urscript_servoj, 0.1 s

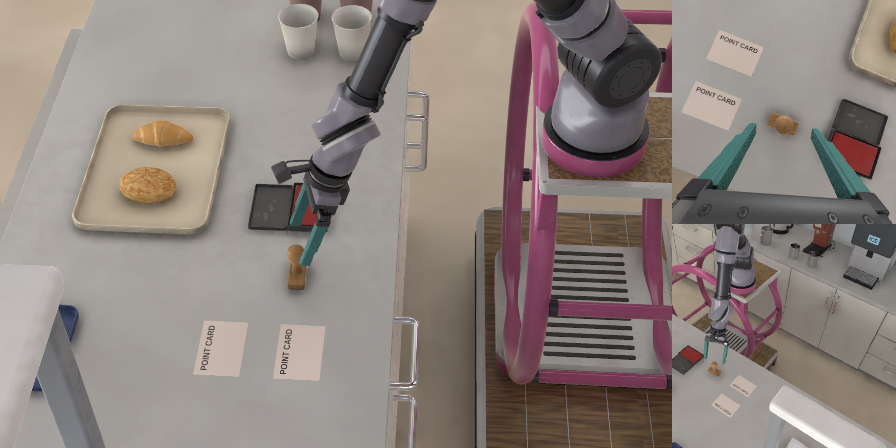R joints 62 33 -2 124 -29 6 -144, 446 -589 95, 9 -32 -94, -96 -28 0, 80. Camera 1691 -384 1484, -68 -8 -73, -8 100 -3
servoj([1.0812, 0.5742, -0.0403, 2.1566, -0.5115, 0.0960, -2.5130])
rq_move(0)

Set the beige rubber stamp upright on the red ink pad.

servoj([1.0574, 0.6423, -0.0759, 2.1312, -0.5067, 0.0391, -2.4833])
